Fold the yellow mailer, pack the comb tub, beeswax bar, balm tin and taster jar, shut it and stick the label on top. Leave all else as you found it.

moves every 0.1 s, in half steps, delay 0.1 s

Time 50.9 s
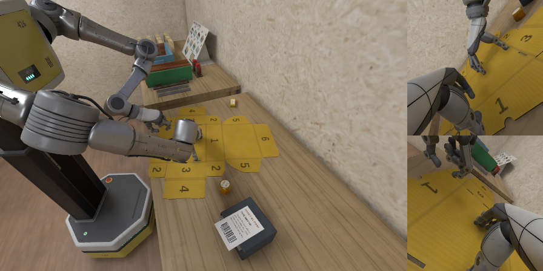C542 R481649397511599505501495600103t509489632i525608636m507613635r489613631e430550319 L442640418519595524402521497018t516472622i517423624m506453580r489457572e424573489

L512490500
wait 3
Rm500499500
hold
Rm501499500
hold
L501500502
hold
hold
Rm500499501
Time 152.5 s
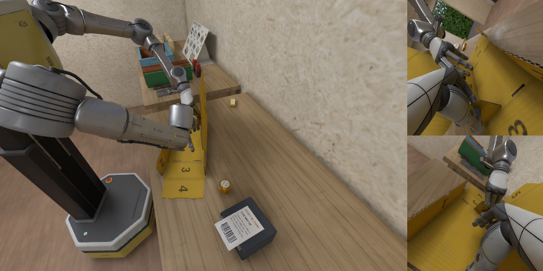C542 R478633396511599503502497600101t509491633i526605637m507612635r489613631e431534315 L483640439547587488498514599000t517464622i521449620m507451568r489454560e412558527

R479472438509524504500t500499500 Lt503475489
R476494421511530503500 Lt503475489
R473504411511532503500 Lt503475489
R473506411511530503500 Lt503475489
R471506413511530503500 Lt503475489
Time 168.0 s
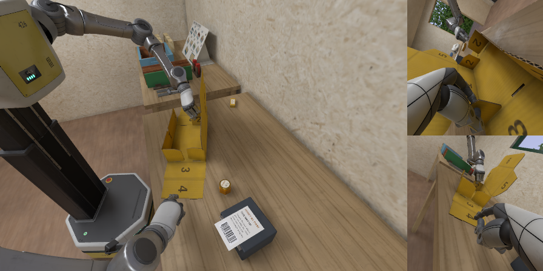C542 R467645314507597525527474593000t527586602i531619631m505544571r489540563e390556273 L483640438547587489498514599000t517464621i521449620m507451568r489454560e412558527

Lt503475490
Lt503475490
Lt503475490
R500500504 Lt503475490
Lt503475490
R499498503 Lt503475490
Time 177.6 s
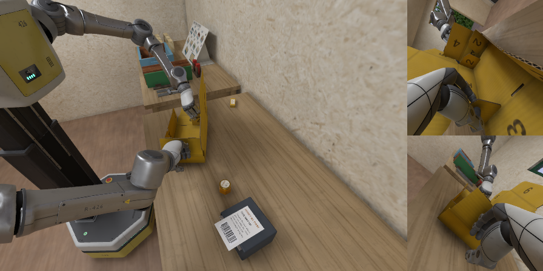C542 R472628361526594523505475597029t515528634i524574636m507573635r489574632e399550277 L483640439547587488499514599000t518462621i521448621m507451568r489454560e411559527

R498472559500502488500 Lt502476490
R500486554499502487500 Lt502476489
R499498549496504486500 Lt502476489
R499510540493502492500 Lt502476490
R499516533493500497500i501505501m501501500 Lt502476490
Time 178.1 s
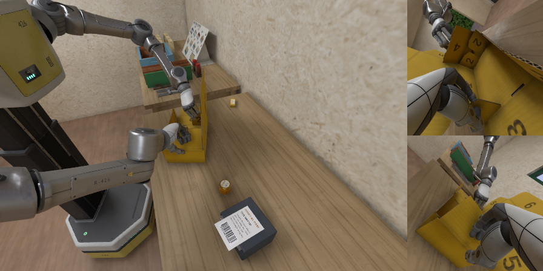C542 R472624375538590520505476597027t515528634i524568634m506574636r489574632e403548280 L483640438547587488499514599000t518462621i521448621m507451568r489454560e411559527

R500524523491500501500i501507501 Lt502476490
R500528516488500503500i502510502 Lt502476489
R499526510489500502500i502511502m500499499 Lt502476489
R499518505493500500500i502512503 Lt502476490
R498514501i502511503 Lt502476490
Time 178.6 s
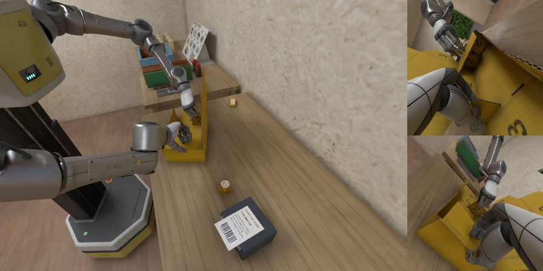C542 R472628380538591513505484599028t515528634i525572634m507574635r489574632e411544286 L483640439547587488499514599000t518462621i521448621m507451568r489454560e412559527

Lt502476490
Lt502476489
Ri501501500 Lt502476489
Ri501500500 L500500500500500500500t502476489
Ri500499500 Lt502476490
Ri500498500 L499500498t502476489
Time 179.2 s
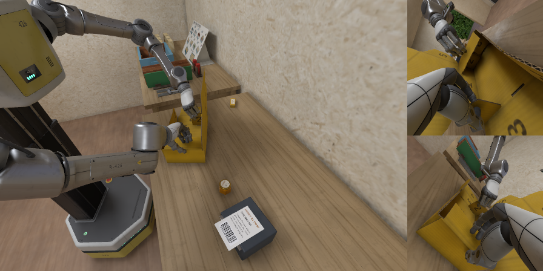C542 R472629380539591512505485599032t515528634i526578636m507573635r489574632e411544287 L483640439547587488499514599000t518462621i521448621m507451568r489454560e412558527

R497502499i500498500 Lt502476489
R497502499498500501500i500497500 L497498499500500500500t502476488
Lt502476488
R498502497i500497499 Lt502476489
Ri500497499 Lt502476489
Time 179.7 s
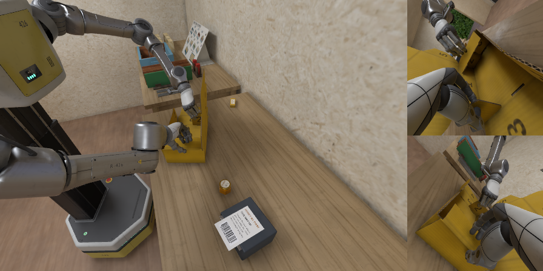C542 R472629381538592512505485599031t515528634i525576636m507573635r489574632e412544287 L483640439547587488498514599000t518462622i521448621m507451568r489454560e412558527

Ri499497499 Lt502476489
Lt501488495i502510494
Ri500497500 Lt500500499i500501500
Lt500501500i500499500
hold
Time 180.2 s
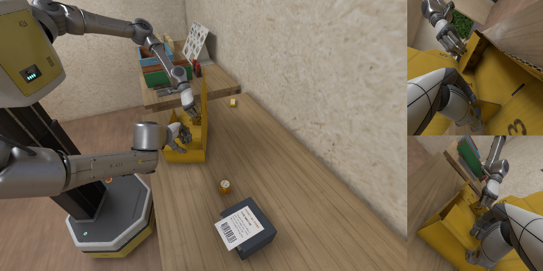C542 R472629380538592512505485599030t515527634i525574635m507573635r489574632e412544287 L483640439547587488498514599000t518463622i520448621m507451568r489454560e412558527

Lt500501500i500499500
Rt500501500 Li500499500
Lt499505500i499495501m500500501
Lt498508500i498487501m500499504r500502505
Lt498510500i497483501m500502507r500501506
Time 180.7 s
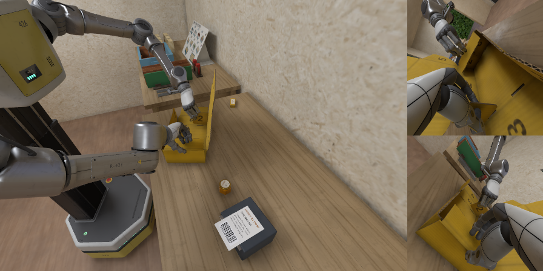C542 R472629380538592512505485599030t515527634i525574636m507573635r489574632e412544287 L483640439547587488499514599002t517466622i520445622m507451568r489454560e412558527

Rt500502500 Lt498510500i498485501m500502508r500501506
Ri499498499 Lt499506500i499491501m500501506r500501506
Lt500502500m500500505
L493484500t500499500r500501503
L481458500500502500500t501498500
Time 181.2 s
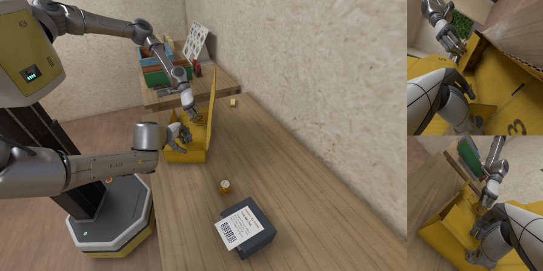C542 R472629380538592512505485599030t515527635i524574635m507573635r489574632e412543287 L483640439547587488498514599022t515478622i518425624m507453579r489456570e412557528

Ri500498500 L472440500499498503500t501497500
Rt500502499 L468434501498490504500
L472446500494482506500t501498500
L481468500491474508500
Ri501498500 L487482498490468511500
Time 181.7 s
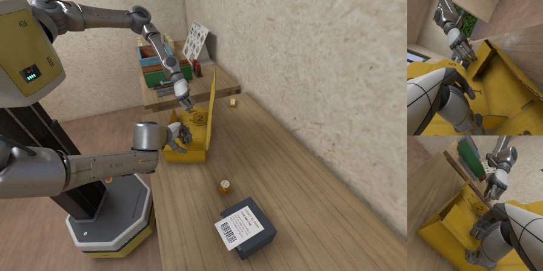C542 R472629380538592512505485599029t515527634i524574635m507573635r489574632e412543287 L477626439546588489491516598019t516475622i518425624m507453580r489457571e412544532

L489486497490466511500
L489486497489466509500
L487486498489466509500
L486488499491468508500
L487488498491468508500
